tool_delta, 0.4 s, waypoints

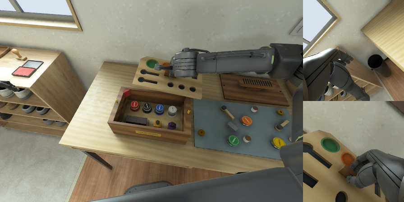R 85 407 437, -11 98 19, 18 -17 97, 9, tips 13 30 104, 20 52 104, 5 51 105, -8 35 47, -18 35 43. L -540 405 297, 0 100 0, -11 0 -99, 81, tips 13 10 103, 18 -89 104, 3 -90 105, -11 -90 102, -24 -88 86. Base. Head -9 54. Camera 1496, 0 81 58, 100 0 0

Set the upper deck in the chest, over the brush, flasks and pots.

R497502500500500500491t501512496i499495498m500493497r500500500l500500500 L503498499500500500500 B475522500 E501500
